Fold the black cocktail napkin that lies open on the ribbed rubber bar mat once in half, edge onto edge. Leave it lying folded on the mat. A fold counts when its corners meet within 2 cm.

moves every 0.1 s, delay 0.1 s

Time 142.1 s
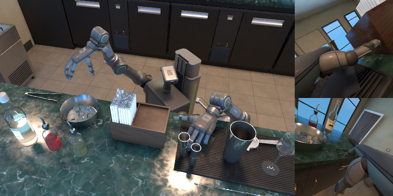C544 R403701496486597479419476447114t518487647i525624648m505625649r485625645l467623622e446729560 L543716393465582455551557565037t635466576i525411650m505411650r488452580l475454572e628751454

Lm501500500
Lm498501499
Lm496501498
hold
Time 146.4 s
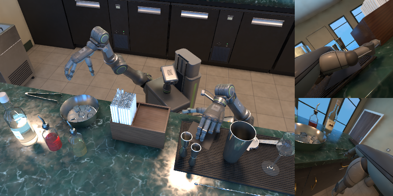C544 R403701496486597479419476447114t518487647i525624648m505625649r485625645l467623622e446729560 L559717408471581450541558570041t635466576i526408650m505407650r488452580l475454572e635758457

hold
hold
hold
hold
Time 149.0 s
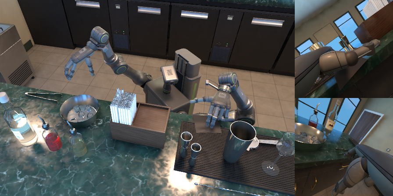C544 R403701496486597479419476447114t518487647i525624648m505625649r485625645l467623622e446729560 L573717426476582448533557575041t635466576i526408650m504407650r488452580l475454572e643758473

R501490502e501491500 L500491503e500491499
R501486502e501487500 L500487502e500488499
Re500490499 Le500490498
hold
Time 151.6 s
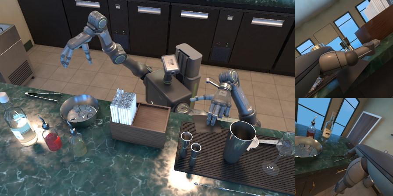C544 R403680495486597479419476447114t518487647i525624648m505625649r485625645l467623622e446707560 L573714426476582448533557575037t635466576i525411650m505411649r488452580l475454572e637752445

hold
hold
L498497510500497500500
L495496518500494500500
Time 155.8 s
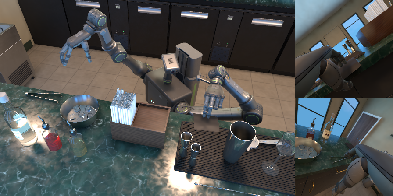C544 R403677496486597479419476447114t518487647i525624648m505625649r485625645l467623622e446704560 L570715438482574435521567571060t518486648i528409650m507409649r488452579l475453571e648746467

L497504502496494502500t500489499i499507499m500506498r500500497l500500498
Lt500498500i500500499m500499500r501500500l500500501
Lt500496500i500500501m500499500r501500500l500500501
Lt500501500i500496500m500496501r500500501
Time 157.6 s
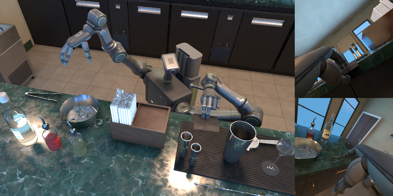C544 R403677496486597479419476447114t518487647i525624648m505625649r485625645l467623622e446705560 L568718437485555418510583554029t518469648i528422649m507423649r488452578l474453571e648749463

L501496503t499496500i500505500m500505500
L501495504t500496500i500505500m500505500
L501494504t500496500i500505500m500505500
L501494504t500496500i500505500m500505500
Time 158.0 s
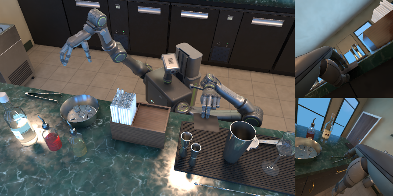C544 R403677496486597479419476447114t518487647i525624648m505625649r485625645l467623622e446705560 L568717437485554417509584553019t518465648i528428649m507429649r488452578l474453571e648749463

L501493504t500496500i500505500m500505500
L501493503t500496500i500505500m500505500
L501493503t500495500i500506500m500505500
L501494503t500495500i500506500m500505500
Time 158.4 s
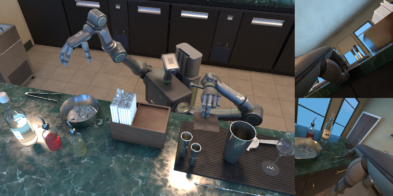C544 R403677496486597479419476447114t518487647i525624648m505625649r485625645l467623622e446705560 L569715438485554417509584553008t518460648i528434649m507435649r488452578l474453571e649748467

Lt500495500i500506500m500505500
Lt500495500i500506499m500505500
L500498502t500495500m500505500
Lt500493500m500504499
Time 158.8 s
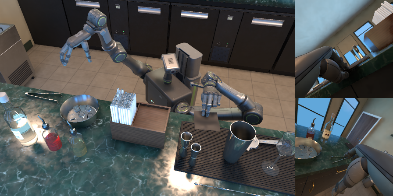C544 R403677496486597479419476447114t518487647i525624648m505625649r485625645l467623622e446705560 L569714438485554417509584553000t518457649i529440650m508439650r488452578l474453571e650748469

Lt500493498i499504499m500505498l501500499
Lt501486495i498508497m499508495r500499497l501500497
Lt501479493i496511496m498511494r500500496
Lm498511494l501500497
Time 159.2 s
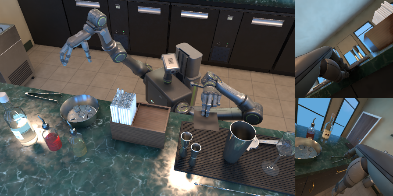C544 R403677496486597479419476447114t518487647i525624648m505625649r485625645l467623622e446705560 L569714438485554417509584553000t518457649i529443649m508440650r488452577l475453570e650748469

Lt501478493r500500497l501499497
Lr500500497l501499497
Lr500500497l500500497
L500497500501500500500r500499497l500500497
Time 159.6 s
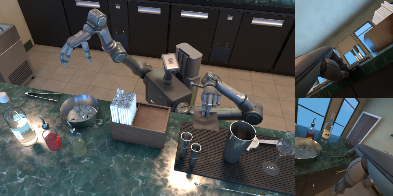C544 R403677496486597479419476447114t518487647i525624648m505625649r485625645l467623622e446705560 L569714438485554417509584553000t518455649i528442649m507441650r489452573l475452566e650748469

L500494498504500500500r500499497
L500491496507500499500r500499497l500499497
L500489494510500498500r499499497
L499488492512500498500l500499498
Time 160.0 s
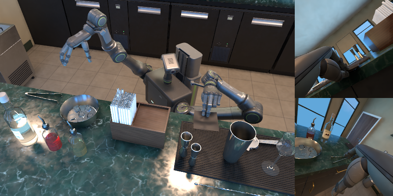C544 R403677496486597479419476447114t518487647i525624648m505625649r485625645l467623622e446705560 L569713437485558420510582557000t518455649i528442649m507441650r489451569l475452563e649746470

L499488491512500498500r499499498l500499499
L499490492510500498500r500498499l500499499
L499491494507500499500r500498499l500499499
L500494496504500499500
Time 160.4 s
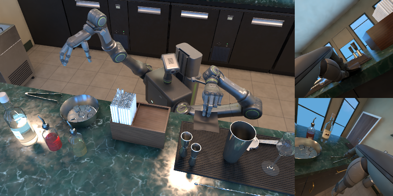C544 R403677496486597479419476447114t518487647i525624648m505625649r485625645l467623622e446705560 L568710434487568428512574567000t518455649i528442649m507441650r488450567l474451561e648741473

L500496499
hold
hold
hold
R501497502e500498499
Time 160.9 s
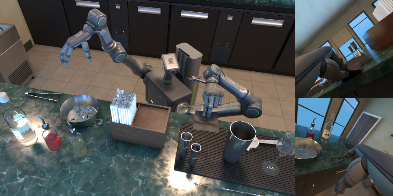C544 R403677496486597479419476447114t518487647i525624648m505625649r485625645l467623622e446705560 L568709434487570429512572569000t518455649i528442649m507441650r488449567l474450560e647739474

R501493502e500494499 L500500502e499498490
R501488502e500488499 Le498496483
R500482502e500483499 Le497494476
R500479502e500479499 Le495492471
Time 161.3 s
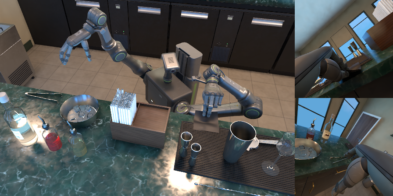C544 R403675496486597479419476447114t518487647i525624648m505625649r485625645l467623622e446703560 L568709434487570429512572568000t518455649i528442649m507441650r488449567l474450560e647739472

R500476502e500477499 Le494491468
R501477502e500478499 Le492490467
R501479502e500480499 L500498501e491490470
R500484502e500484499 Le492492476
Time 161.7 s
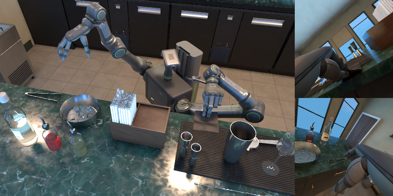C544 R403668496486597479419476447114t518487647i525624648m505625649r485625645l467623622e446696561 L568709434487569429512572568000t518455649i528442649m507441650r488449567l474450560e646737463

R500489502e501490499
hold
hold
R501499502
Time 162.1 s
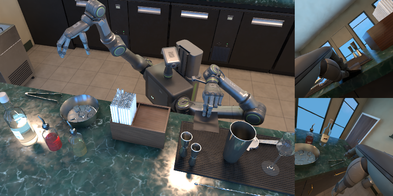C544 R403664496486597479419476447114t518487647i525624648m505625649r485625645l467623622e446692560 L568709433487569429512572568000t518455649i528442649m507441650r488449567l474450560e644735457

hold
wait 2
L500495501503500499500
L500491500507500499500
L500486498511500498500
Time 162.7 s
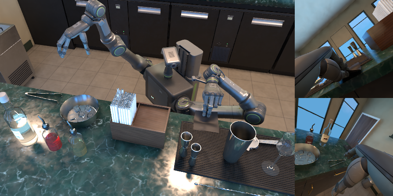C544 R403665495486597479419476447114t518487647i525624648m505625649r485625645l467623622e446692560 L568709433487571430513571570000t518455649i528442649m507441650r488449567l474450560e644734458

L499484497515500498500
L499485495517500497500
L498486493519500497500
L498488492519500497500
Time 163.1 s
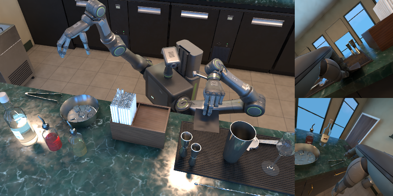C544 R403664496486597479419476447114t518487647i525624648m505625649r485625645l467623622e446692560 L568705432490582443514558580000t518455649i528441649m507441650r488449567l474450560e645728467

L498490491519500497500
L498492490518500497500
L499493490516500497500
L499495490514500497500
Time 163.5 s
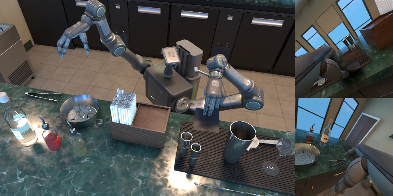C544 R403664496486597479419476447114t518487647i525624648m505625649r485625645l467623622e446692560 L567703430493592462516539591000t518455649i528441649m507441650r488449567l474450560e641720471

L499496491511499498500
L499498494
hold
hold
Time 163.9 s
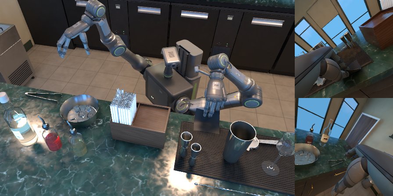C544 R403665495486597479419476447114t518487647i525624648m505625649r485625645l467623622e446692560 L567702427495596473516528595000t518455649i528441649m507441650r488449567l474450560e638715471

hold
L500499497502500500500
L499499493506500499500
L498500487511500498500
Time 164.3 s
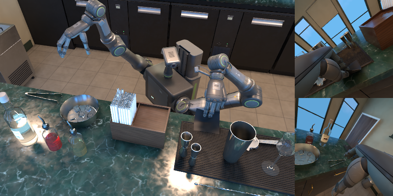C544 R403664496486597479419476447114t518487647i525624648m505625649r485625645l467623622e446692560 L567702427495596474516526595000t518455649i528441649m507441650r488449567l474450560e637715471

L497501483514500497500
L497503482514500497500
L498505482512500498500
L498507484508500499500
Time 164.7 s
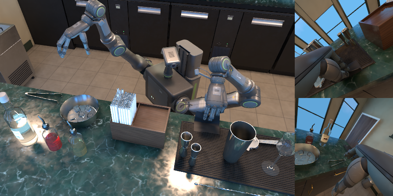C544 R403665496486597479419476447114t518487647i525624648m505625649r485625645l467623622e446692560 L566703422498599488517512598000t518455649i528441649m507441650r488449567l474450560e633712467

L499509487
L499509491
L499508494
L500505497
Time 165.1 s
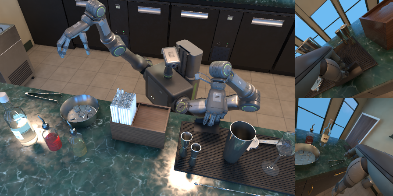C544 R403664495486597479419476447114t518487647i525624648m505625649r485625645l467623622e446692560 L566706417498600494517506598000t518455649i528441649m507441650r488449567l474450560e631713461

hold
hold
hold
L500499500t501480493
L500499499t501488495i499501499m501502497r500501502l501501502
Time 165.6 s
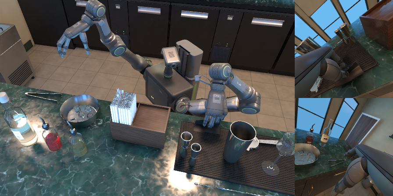C544 R403664496486597479419476447114t518487647i525624648m505625649r485625645l467623622e446692560 L566708417498600494517507598000t518455649i528441649m507441650r488449567l474450560e631715459

L500499498t500504498i501488501m501487499r500501505l501501504
L500499498t500515499i501479501m501481500r500504508l501503508
L500498498t500517500i501479500m500482500r500502509l500502505
L500498498t500514501i500485500m500486500
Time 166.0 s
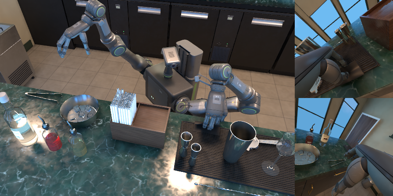C544 R403664496486597479419476447114t518487647i525624648m505625649r485625645l467623622e446692560 L565708416498600494517507598017t518462648i529428650m508427649r488452573l474453566e631715458

L499498498t500505500i499493499r500499504l500500502
L499499498t500501500r500500502
L499499498i500499499l501500502
L500499498l501500502
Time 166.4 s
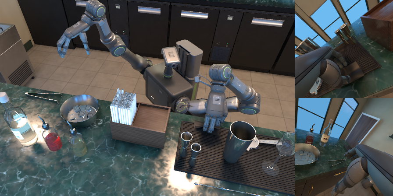C544 R403664496486597479419476447114t518487647i525624648m505625649r485625645l467623622e446692560 L565707414498600494517507598036t518471648i528417649m508417649r488452578l474453569e630714458

L500498498
L500498498
L500498498
L500499498
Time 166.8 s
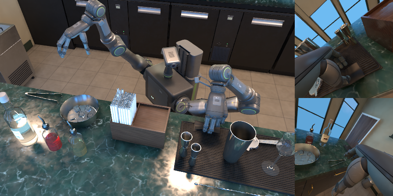C544 R403664496486597479419476447114t518487647i525624648m505625649r485625645l467623622e446692560 L565707413498600494517507598037t518472648i528417649m508417649r488452579l475453571e630714457

L500499499
hold
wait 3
R500502502e502502500 L500498502e498499503
R500507502e502507500 Le497499509
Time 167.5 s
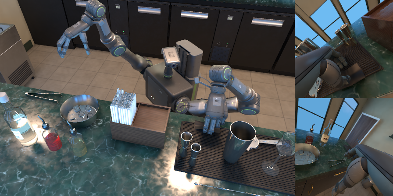C544 R403664496486597479419476447114t518487647i525624648m505625649r485625645l467623622e446692560 L565707412498600494517507598037t518472648i528417649m508417649r488452579l475453571e630715457

R500512502e502512500 Le496499514
R501514502e502514500 L500499501e495500515
R501512502e502512500 Le495501512
R501507502
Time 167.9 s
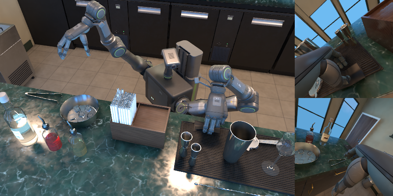C544 R403668496486597479419476447114t518487647i525624648m505625649r485625645l467623622e446695560 L565707412499600494517506598037t518472648i528417649m508417649r488452579l475453571e629714461

hold
L501499502
hold
hold
L501496505496500500500t500502500i500498500m500498500
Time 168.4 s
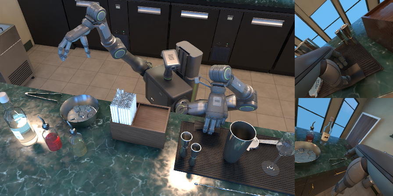C544 R403669496486597479419476447114t518487647i525624648m505625649r485625645l467623622e446697560 L565707412498600494517507598037t518472648i528417649m508417649r488452579l475453571e628714463

L503494508492501501500t500506500i500494500m500494500
L505492514487501502500t500507500i500493500m500493500
L506492518484501503500
L507494521482501504500
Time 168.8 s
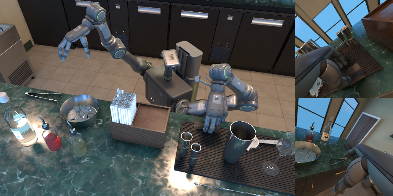C544 R403669496486597479419476447114t518487647i525624648m505625649r485625645l467623622e446697560 L565706414498599487518513598046t518476648i528412649m508412649r488452579l475453571e630716464

L507498522482501504500
L507504520484501503500
L505509515488501502500
L503510509
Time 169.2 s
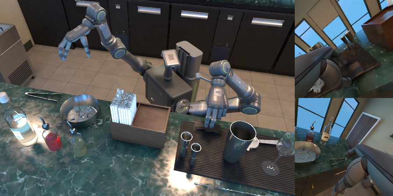C544 R403669496486597479419476447114t518487647i525624648m505625649r485625645l467623622e446697560 L567705419494595468518533593051t518478648i528410649m508410649r488452579l475453571e636722464

L501509504496500501500
L500506499
L498504496500500500500
L498501493
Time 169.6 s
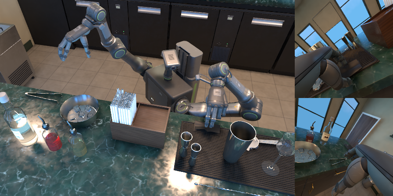C544 R403669495486597479419476447114t518487647i525624648m505625649r485625645l467623622e446697560 L568708420492592462517539590051t518478648i528410649m508410649r488452579l475453571e638728459

L498500492
L498499491
L498498491
L498498491
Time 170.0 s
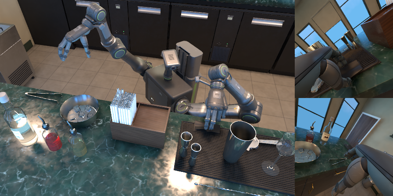C544 R403669495486597479419476447114t518487647i525624648m505625649r485625645l467623622e446697560 L567709417492592462517538591051t518478648i528410649m508410649r488452579l475453571e636729455

L498498492
L498499494
L499499495
hold
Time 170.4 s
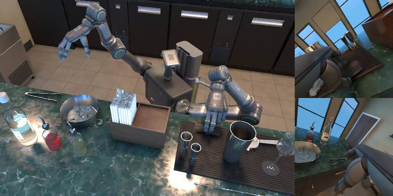C544 R403669495486597479419476447114t518487647i525624648m505625649r485625645l467623622e446697560 L567709414492592463518538591051t518479648i528410649m508410649r488452579l475453571e635729453

hold
Lt500497500
hold
Lt500495499
hold
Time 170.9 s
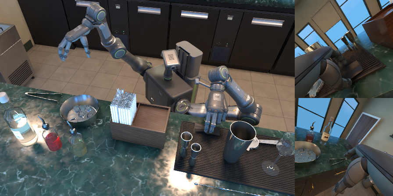C544 R403669496486597479419476447114t518487647i525624648m505625649r485625645l467623622e446697560 L566709414493592463517538591054t518481648i528410649m508410649r488452579l475453571e634730452

L500499501t500497499i500497500m500497500
L501495505496500501500t499501500i500494500m500494500
L503491510493500501500t499505500i500491500m500491500
L507484516489500502500t499510500i500489500m500490500
L511480522486500503500t500512500i500490500m500490500
L515477524483500504500
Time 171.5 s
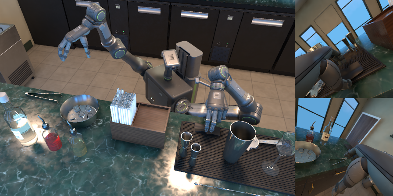C544 R403670495486597479419476447114t518487647i525624648m505625649r485625645l467623622e446697560 L567707415492590458517543589067t517486648i528401649m508401649r488452579l475453571e636729454

L516477524482500504500
L517476524481501504500
L518476525481500504500
L518477526483500503500
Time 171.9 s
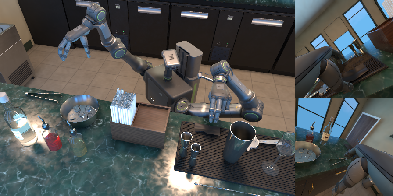C544 R403669496486597479419476447114t518487647i525624648m505625649r485625645l467623622e446697560 L572699421489580441515560579082t517494648i529395649m508395649r488452579l475453571e641731461

L517479526485500503500
L514482524
L510486520
L507491514498500501500
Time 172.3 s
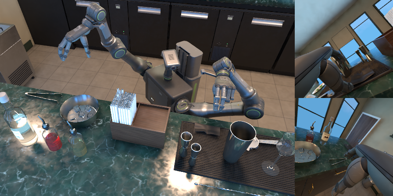C544 R403669496486597479419476447114t518487647i525624648m505625649r485625645l467623622e446697560 L577692428486569429513573567082t517494648i529395649m508395649r488452579l475453571e646734469

hold
hold
hold
hold
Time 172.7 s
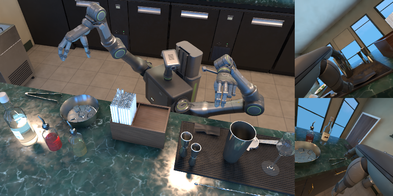C544 R403669496486597479419476447114t518487647i525624648m505625649r485625645l467623622e446697560 L578690431486567427512574566082t517494648i529395649m508395649r488452579l475453571e648734474

hold
L499504499503500499500i500499500m500499500
L498509495507500498500t500504500i500496500m500496500
L497514490512500497500t500507500i500492500m500492500
L497516488516500497500t500510500i500490500m500490500
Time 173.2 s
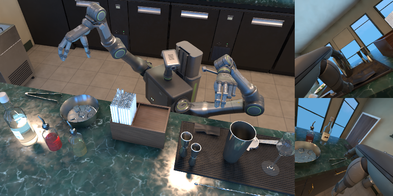C544 R403669496486597479419476447114t518487647i525624648m505625649r485625645l467623622e446697560 L578691431486569429513572568084t517495648i529394649m508394649r488452579l475453571e648734473

L498516488518500497500t500511500i500489500m500489500
L498515489519500496500t500511499m500489500
L498514489519500496500t501508499i499496500m500491500
L498513489519500496500i499497500
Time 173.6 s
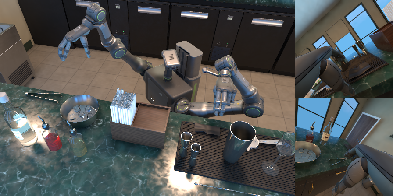C544 R403669495486597479419476447114t518487647i525624648m505625649r485625645l467623622e446697560 L577697427488581443515558580110t517508648i529380649m508380649r488452579l475453571e645731468

L498513490520500496500i500497500
L497512490519500496500i500497499
L498511492518500496500
L499509494516500496500
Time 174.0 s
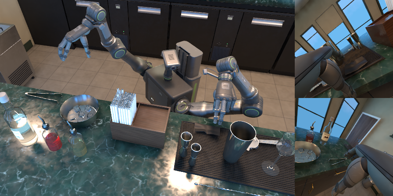C544 R403669495486597479419476447114t518487647i525624648m505625649r485625645l467623622e446697560 L577702424492592462518539590114t518513647i528377649m508375649r488452579l475453571e641727465

L499507496513500497500
L500505498510500498500
L500503499506500499500
hold
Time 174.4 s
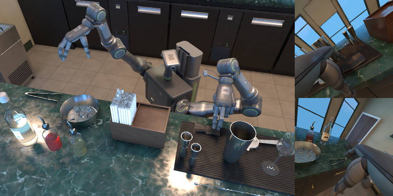C544 R403669495486597479419476447114t518487647i525624648m505625649r485625645l467623622e446697560 L576705423495597477519523595114t518513647i528381650m508375649r488452579l475453571e638725463

hold
hold
hold
R501505502e501505499 L500504502e499504499
R501512502e501513499 L500511502e499512499
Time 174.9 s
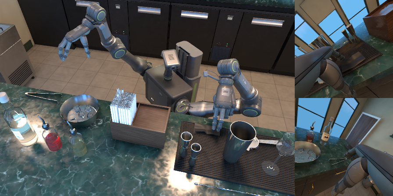C544 R403669496486597479419476447114t518487647i525624648m505625649r485625645l467623622e446697560 L576706422496598480519521596114t518513647i528381650m508375649r488452579l475453571e637724463

R500521502e501521499 L500520501e499520499
R500524501e502523500 L500522501e499523500
R500520502e503520500 L500519501e499520500
hold
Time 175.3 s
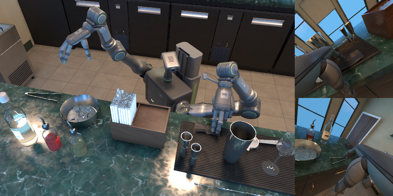C544 R403675495486597479419476447114t518487647i525624648m505625649r485625645l467623622e446702560 L576711422496598480519521596114t518513647i528381650m508375649r488452579l475453571e637729463

R501504503
hold
hold
hold
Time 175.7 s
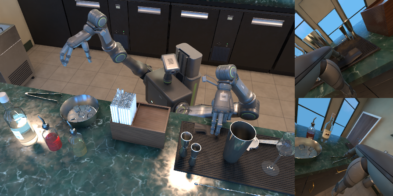C544 R403677496486597479419476447114t518487647i525624648m505625649r485625645l467623622e446705561 L576714422496598480519521596114t518513647i528381650m508375649r488452579l475453571e637732463

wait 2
R501499502
R501495502e500495499 L500494502e499495498
R501487502e500488499 L500487502e499488498
R501478502e502478500 L501478502e499479499
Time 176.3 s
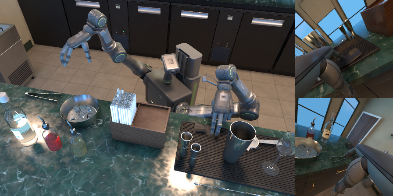C544 R403677495486597479419476447114t518487647i525624648m505625649r485625645l467623622e446705561 L576714422496598480519521596114t518513647i528381650m508375649r488452579l475453571e637732463

R501469502e512465504 L501470502e499471503
R500466502e518458506 L501466502e498467505
R501466502e514461505 L501467502e499468503
R500468502e511464503 L501467502e499469502
